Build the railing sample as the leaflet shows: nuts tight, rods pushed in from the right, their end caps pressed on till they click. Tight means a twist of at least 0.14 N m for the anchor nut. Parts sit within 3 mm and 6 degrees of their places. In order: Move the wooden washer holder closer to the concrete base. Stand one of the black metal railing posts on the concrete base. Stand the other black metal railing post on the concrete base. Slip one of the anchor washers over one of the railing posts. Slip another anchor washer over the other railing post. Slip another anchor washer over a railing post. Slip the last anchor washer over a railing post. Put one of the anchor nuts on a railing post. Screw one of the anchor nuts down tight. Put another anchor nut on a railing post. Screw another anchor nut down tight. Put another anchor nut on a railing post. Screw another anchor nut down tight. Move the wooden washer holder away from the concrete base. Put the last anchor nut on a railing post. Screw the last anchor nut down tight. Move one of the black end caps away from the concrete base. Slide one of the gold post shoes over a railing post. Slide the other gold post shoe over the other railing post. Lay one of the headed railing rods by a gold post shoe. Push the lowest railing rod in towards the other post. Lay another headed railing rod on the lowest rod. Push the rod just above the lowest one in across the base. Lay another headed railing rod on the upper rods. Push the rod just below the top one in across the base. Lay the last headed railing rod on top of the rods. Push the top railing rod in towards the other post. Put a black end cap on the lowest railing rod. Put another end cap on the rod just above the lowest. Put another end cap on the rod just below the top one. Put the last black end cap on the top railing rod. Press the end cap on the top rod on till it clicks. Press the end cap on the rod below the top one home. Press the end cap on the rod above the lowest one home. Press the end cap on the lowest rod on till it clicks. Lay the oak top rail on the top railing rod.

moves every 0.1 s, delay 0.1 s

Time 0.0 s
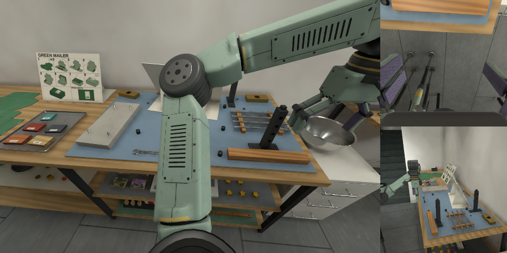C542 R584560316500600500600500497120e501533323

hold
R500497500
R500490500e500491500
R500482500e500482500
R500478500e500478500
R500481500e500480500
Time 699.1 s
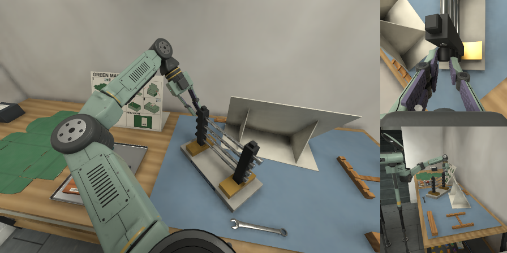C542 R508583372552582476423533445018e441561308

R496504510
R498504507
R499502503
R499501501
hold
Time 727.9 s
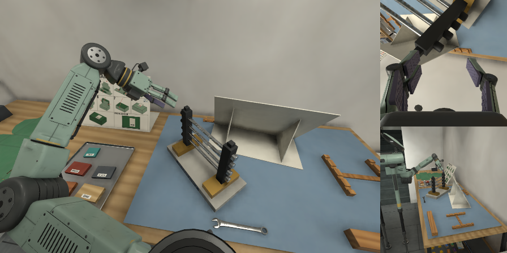C542 R481571366572566519437552557076e420577280

R508504491516506500500
R507504491517506500500
R507505491518506500500
R507505491517506500500
R507506492517506501500
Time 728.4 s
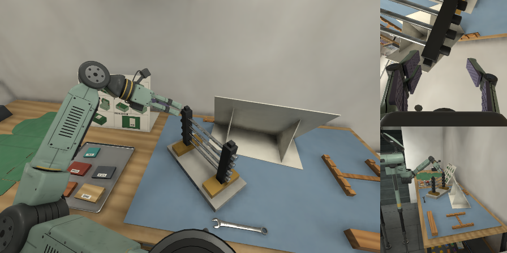C542 R485574361575558532444530577076e418590273

R506507493516506501500
R505506494514505501500
R504505495511504500500
R503502497506503500500
R501501499
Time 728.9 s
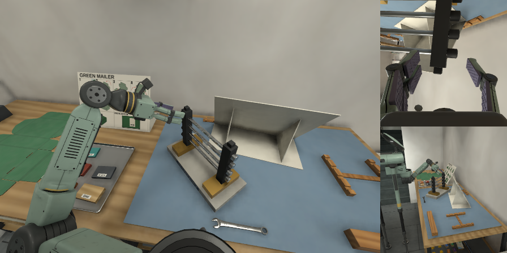C542 R488577358578550539452508587076e419603268

hold
R500501500500500500500
hold
R500500500
Re498496497
Re493485489
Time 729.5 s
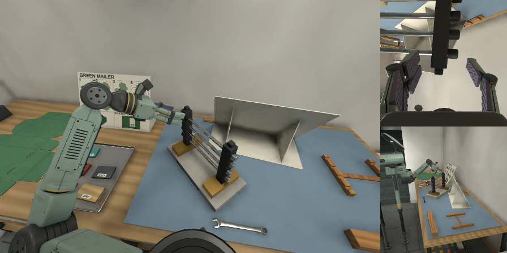C542 R488577358578550539452507587076e419604267

Re489473482
Re489467480
Re491465481
Re493463482
Re495465483
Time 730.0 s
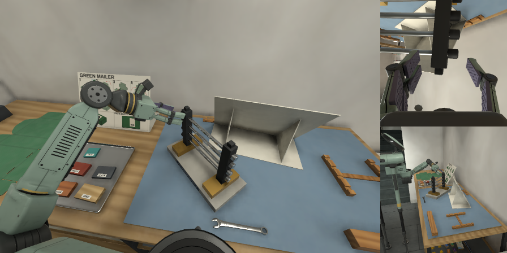C542 R488577358578550539452507587076e415590259

hold
Re499464485
hold
Re500488494
hold
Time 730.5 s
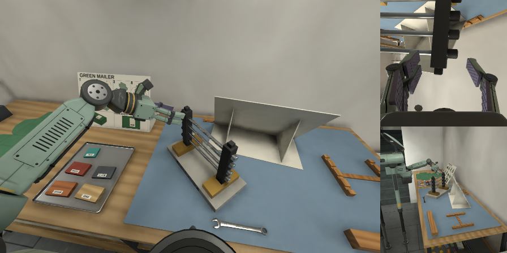C542 R488577358577550539452507587076e413573252

hold
hold
R506504503
R513509507500501500500
R518512509
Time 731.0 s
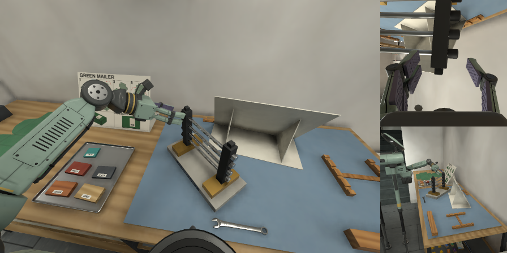C542 R489577358578550539452507587076e413572252

R519512509
R514509507
R509506505
hold
R503502502
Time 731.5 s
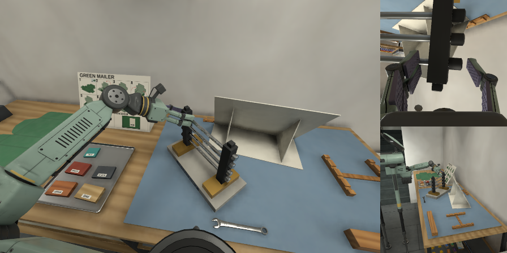C542 R497582362578550538453507588076e414573258

R503502502500499500484
hold
hold
R502502503501499501500
R502503505
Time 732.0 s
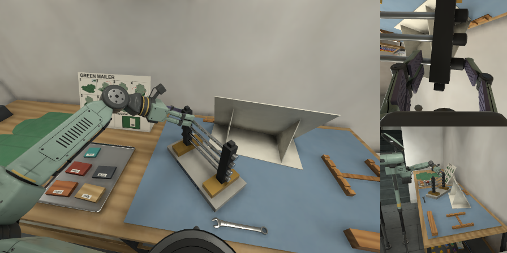C542 R497582362579549537454508588066e414573259

hold
R504504504500498501489
hold
hold
hold
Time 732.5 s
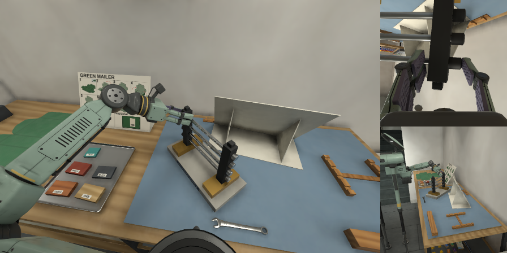C542 R496582362579550537454508588059e414573258

hold
hold
hold
R507504503
R507504503500499501507
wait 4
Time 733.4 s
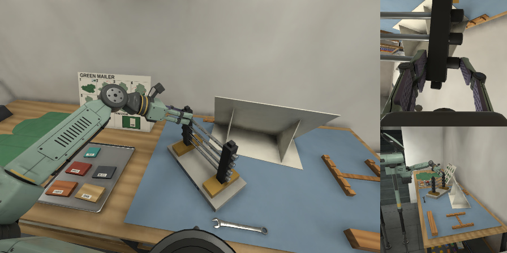C542 R496582362578550537453507588054e414573258

R505503501500499500510
R504502500500499500503
R501500498
R498498497501500501514
R498498498
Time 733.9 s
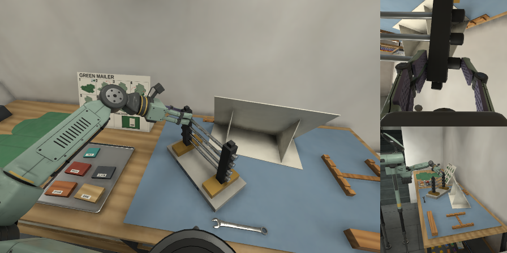C542 R495582362578549538453508588057e414573257

R496498498
R493499497500499500500
R491503496
R494516497
R500527500e499512496
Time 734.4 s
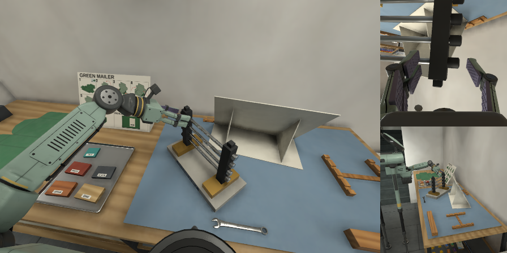C542 R492583360578550538453507588076e413574255

R507525503e500506501
R512517505e501503508
R511509505
R507505504
hold
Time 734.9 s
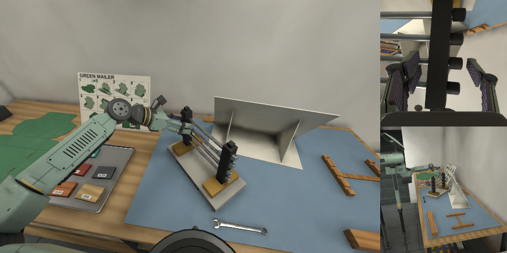C542 R496593362578549538453507588076e413578256

R502502501
R502502501500500500484
hold
hold
R502502502500499501500
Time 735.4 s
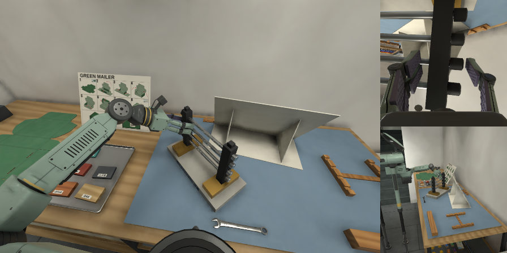C542 R497593362579549537454508588070e414579257

hold
hold
R504503503501498501489
hold
R503503503500499501500
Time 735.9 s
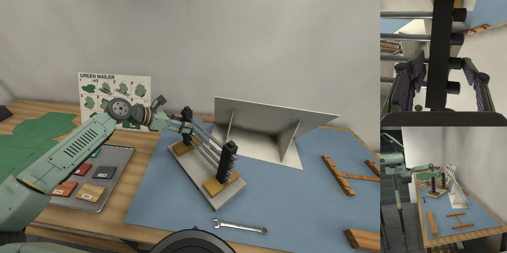C542 R496592362579549537454507588060e414578257

hold
R506504502
hold
hold
R506504502500499500507
hold
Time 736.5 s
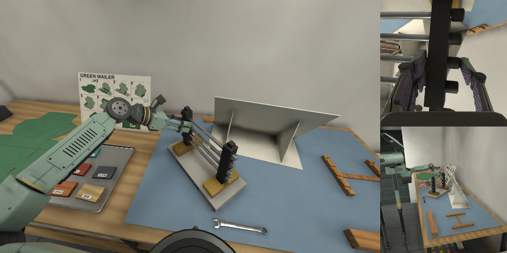C542 R496592362578549538453507588054e414578257

hold
hold
hold
R504503501500500501510
R503501499500500501503
R500500498
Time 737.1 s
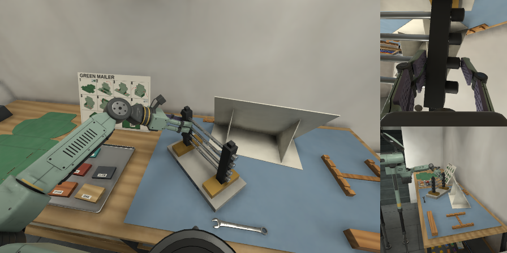C542 R495592362578549538453507588060e414578257

R497498497500499500515
R497497497
R497497498
R493499497
R491503496
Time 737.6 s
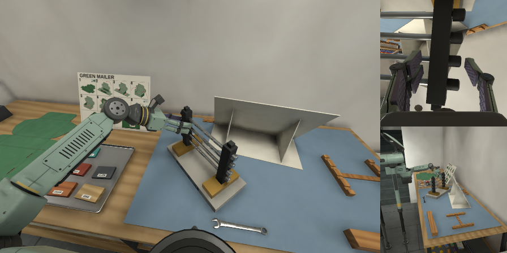C542 R494591361578550538453507588074e413578255

R494516497
R500528500
R508526504
R512516506
R511509505
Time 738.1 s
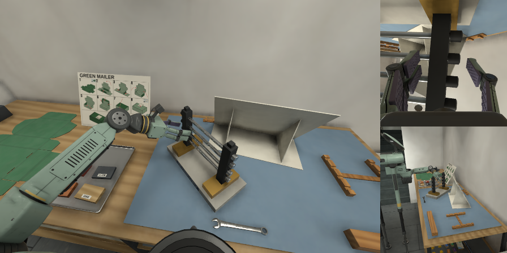C542 R494601361578549538453507588076e413583253

R507505503
R504502501
hold
hold
R502501501500500501484
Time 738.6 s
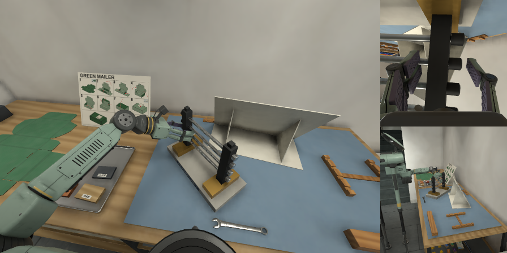C542 R497603362578549538453507588076e414584256

hold
hold
R501502502
hold
hold
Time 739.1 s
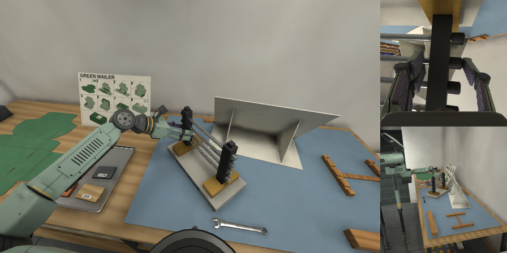C542 R496602362578550537454507588062e414584256

R504503502500499500490
R503503503
hold
hold
hold
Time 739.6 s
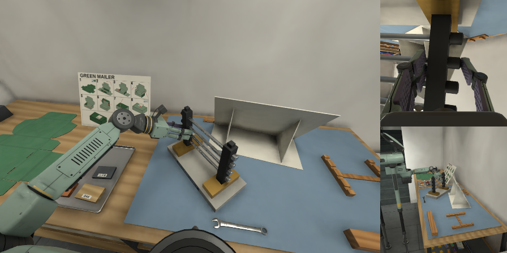C542 R496602362579549537454508588055e414584256

hold
R504502501500499501504
R502501499
R500500498
R497498497500499500518
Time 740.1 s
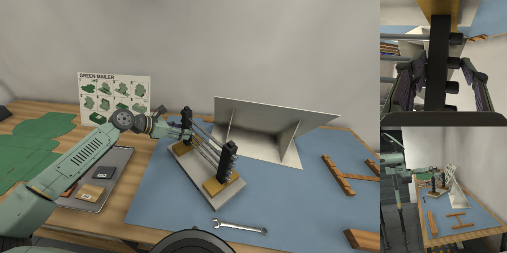C542 R495602362578550538453507588058e414584256

R496497497
R496498498500500500500
R494500497
R491503496
R494515497
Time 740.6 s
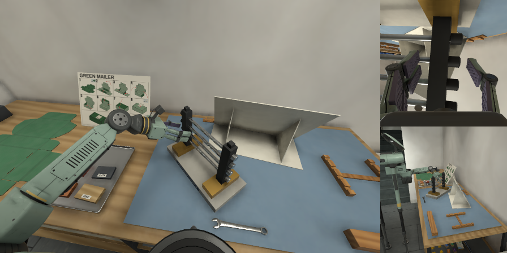C542 R493602360578550538453507588076e413584253

R500527500
R508526504
R512517506
R511509505
R508505504
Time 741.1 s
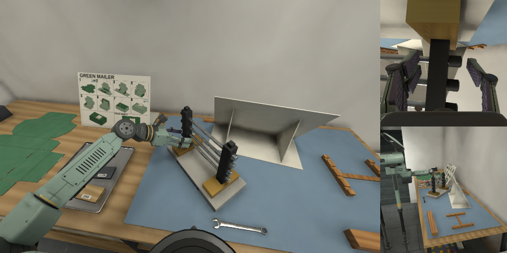C542 R495612361578550538453507588076e414589254

R504502502e500496504
hold
hold
hold
R501501501500500500483
hold
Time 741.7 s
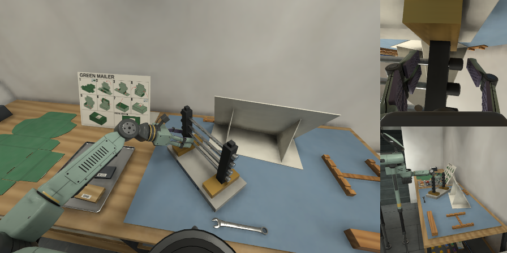C542 R497612362578550538453507588076e414588256

hold
hold
hold
hold
R504503502501498501490
